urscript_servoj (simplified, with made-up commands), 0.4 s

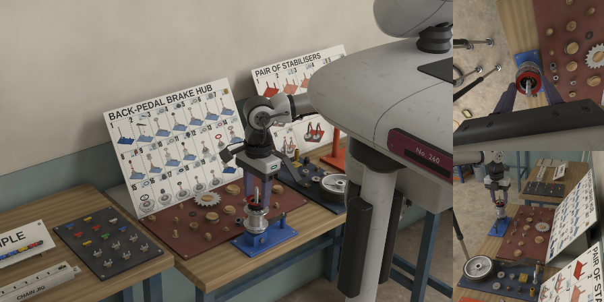R joints 64 103 -92 130 -81 80 -30, 605 10 133, -1 0 -100, 100 9 -1, 51. Torso joints 658. Camera -443 791 948, 74 -49 -47, -55 -84 1
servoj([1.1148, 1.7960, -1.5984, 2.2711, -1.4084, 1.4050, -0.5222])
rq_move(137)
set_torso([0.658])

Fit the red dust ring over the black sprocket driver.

servoj([1.1100, 1.7921, -1.6071, 2.2698, -1.4171, 1.4009, -0.5190])
rq_move(149)
